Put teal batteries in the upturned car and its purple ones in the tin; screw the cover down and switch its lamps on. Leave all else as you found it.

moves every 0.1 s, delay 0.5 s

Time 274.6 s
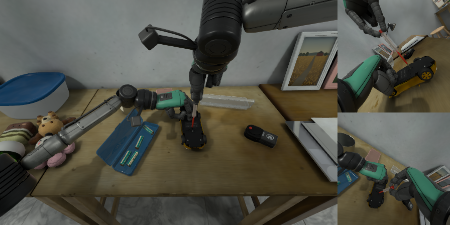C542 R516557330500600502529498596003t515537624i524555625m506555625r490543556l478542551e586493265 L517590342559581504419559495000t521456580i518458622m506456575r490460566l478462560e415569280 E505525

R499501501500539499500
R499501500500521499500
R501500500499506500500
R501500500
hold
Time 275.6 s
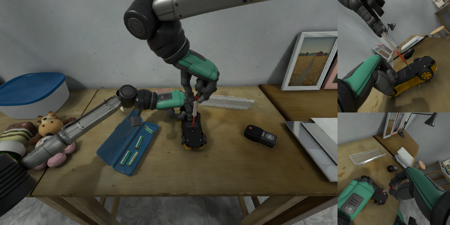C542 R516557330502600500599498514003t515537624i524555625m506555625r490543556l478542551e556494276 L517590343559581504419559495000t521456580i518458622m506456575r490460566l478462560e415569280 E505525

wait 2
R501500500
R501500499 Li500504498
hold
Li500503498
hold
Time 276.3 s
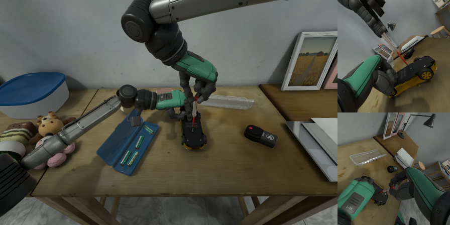C542 R516557330504600501599496514003t515537624i524555625m506555625r490543556l478542551e555494276 L517590343559581504419559495000t521456580i518458622m506456575r490460566l478462560e415569280 E505525

hold
R500502501
R500503501
R500504501 Li500504498
R500504500
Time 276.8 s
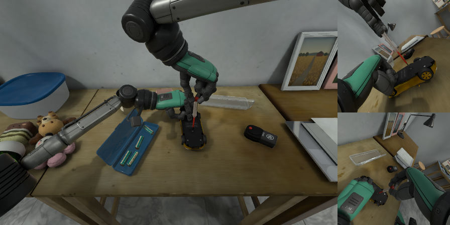C542 R516557329504600501599496514003t515537624i524555625m506555625r490543556l478542551e556494276 L517590343559581504419559495000t521456580i518459622m506456575r490460566l478462560e415569280 E505525

Li501505498
hold
hold
R500503501499496500500e500497498 Li501505497
R500503501499491500500
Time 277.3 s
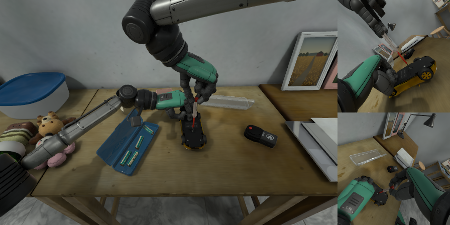C542 R516558330504600501599496514003t515538624i524555625m506555625r490543556l478542551e556495276 L517590343559581504419559495000t521456580i518458622m506456575r490460566l478462560e415569280 E505525

R500503500500487500500
R501503500500484500500
R501503500499481500500
R500503500499479500500 Li501506497
R500503500500478500500
R500503500500477500500e518494493 Li501507497
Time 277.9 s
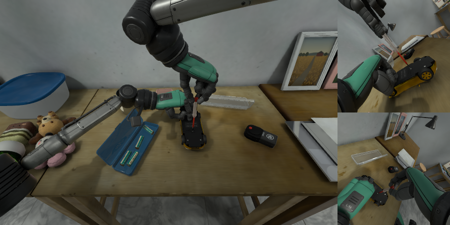C542 R516558330504600501598496519003t515537624i524555625m506555624r490543556l478542551e556493275 L517590343559581504419559495000t521456580i518458622m506456575r490460566l478462560e415569280 E505525

R501503500500477500500 Li501508496
R501503500500477500500
R501503500499478500500
R500503500499478500500
R500503500500477500500 Li502506497
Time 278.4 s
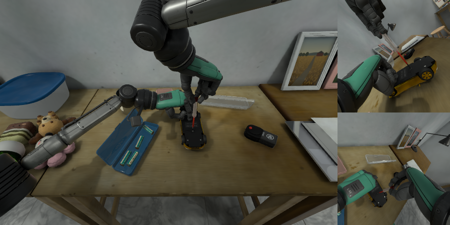C542 R516558330503600502587496549003t515537624i524555625m506555624r490543556l478542551e563491273 L517590343559581504419559495000t521456580i519458622m506456575r490460566l478462560e415569280 E505525

R500503500500477500500e522501492
R501503500500477500500
R501503500499478500500
R501503500499477500500
R501503500500477500500
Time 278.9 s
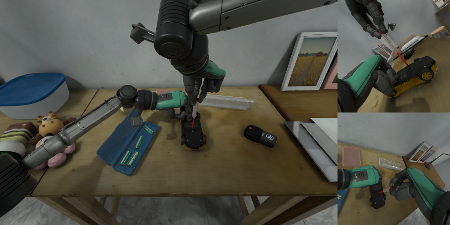C542 R516558330502600503562496579003t515537624i524555625m506555624r490543556l478542551e573490270 L517590343559581504419559495000t521456580i519459621m506456575r490460566l478462560e415570280 E505525

R501503500500477500500e521508492
R500503500500478500500
R501503501499478500500 Li501506497
R501503500499477500500
R501503500500477500500e517511494
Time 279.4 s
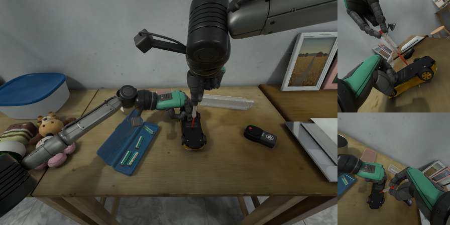C542 R516558330501600504527496596003t515537624i524555625m506555624r490543556l478542551e584492266 L517590343559581504419559495000t521456580i518459621m506456575r490460566l478462560e415570280 E505525

R501503500500477500500 Li501506497
R501503501500478500500
R501502501499478501500
R500502501499478501500 Li501505498
R500502501500477501500e510513498 Li501504498
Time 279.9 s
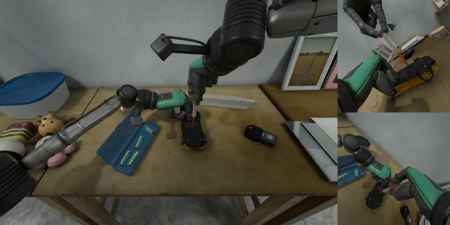C542 R516558329500600504489496599003t515537624i524555625m506555624r490543556l478542551e594497262 L517590343559581504419559495000t521456580i519459622m506456575r490460566l478462560e415569280 E505525

R500501501500478500500
R501502501500478500500
R501502501500478500500
R501501501500477500500 Li500505498
R501501501499478500500
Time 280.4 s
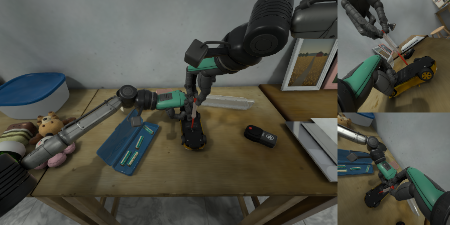C542 R516558329499600503452497588003t515537624i524555625m506555625r490543556l478542551e600503260 L517590343559581504419559495000t521456580i518459622m506456575r490460566l478462560e415569280 E505525

R500502501499478500500
R500502501499478500500e496510508 Li501505497
R501501501500477500500 Li500505497
R501501501500477500500t501511497i498493498m500496498 Li498503498
R500501501499478500500 Li498501499
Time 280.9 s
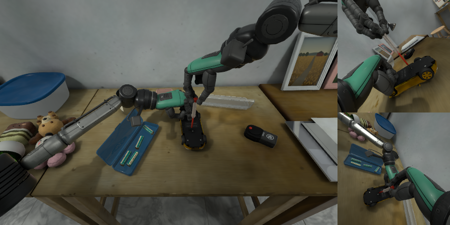C542 R516558330498600503422496563003t515537624i524555625m506555625r490543556l478542551e603510261 L517590343559581504419559495000t521456580i519459622m506456575r490460566l478462560e415569280 E505525

R499502501499478500500 Li498500500
R499502501500478500500
R500502501500478500500
R501502501499478499500e483504513 L501505501
R500502501499478499500
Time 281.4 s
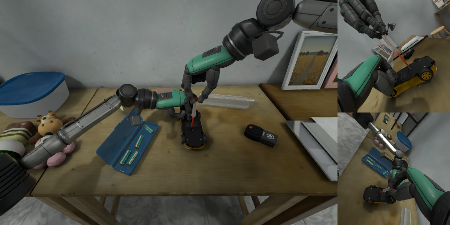C542 R517558330497600502404497528003t515538624i524555625m506555625r490543556l478542551e601515266 L517589342559581504419559495000t521456580i518459621m506456575r490460566l478462560e415569280 E505525

R500502501499478500500 Li498500499
R500502501500480500500 Li498500500
R500502502500482499500 Li498500500
R500502501500485499500e484500509
R500502501499488499500
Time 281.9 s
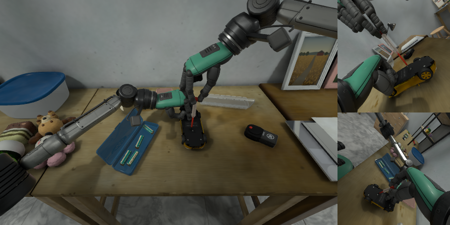C542 R516558330496600500401496490003t515538624i524555626m506555624r490543556l478542551e595520272 L517590342559581504419559495000t521456580i518458622m506456575r490460566l478462560e415569280 E505525

Li498499500
hold
hold
R501498501500502500500
R501495501500507500500
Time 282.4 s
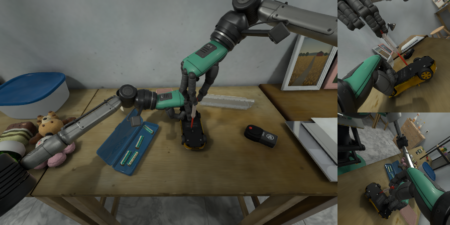C542 R516558330496600499409496458003t515538624i524555626m506555624r490543556l478542551e586522277 L517590342559581504419559495000t521456580i518458622m506456575r490460566l478462560e415569280 E505525

R501495501500523499500t502509497i498494498m500497499e522492486
R501498500500540499500t502507497i499495498m500498499e535491478
R502500499500551500500t502508497
R501500499500553501500t502509497i499494497m500497498e536484469 Li498501499
R500499499501552501500t502510497i498493498
